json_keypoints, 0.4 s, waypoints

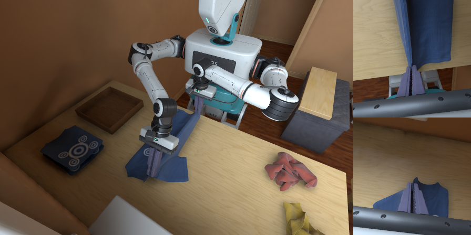R 642 -5 73, 43 0 -90, 1 -100 0, 6. L 251 -2 71, -11 -4 -99, 1 -100 4, 4. Base. Camera 880 241 690, -61 -36 -71, -51 86 0
{"right": {"points": [590.6, -4.6, 181.0, 642.0, 8.5, 72.5, 642.1, -17.9, 72.6]}, "left": {"points": [264.2, 2.5, 189.8, 251.1, -14.2, 71.1, 250.9, 9.4, 70.2]}, "base": [0.0, 0.0, 0.000]}

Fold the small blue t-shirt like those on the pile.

{"right": {"points": [590.7, -31.0, 216.1, 642.0, -17.8, 107.6, 642.1, -44.9, 107.8]}, "left": {"points": [263.3, -18.2, 224.4, 250.4, -38.3, 106.4, 250.2, -17.8, 104.7]}, "base": [-0.1, 0.0, 0.000]}
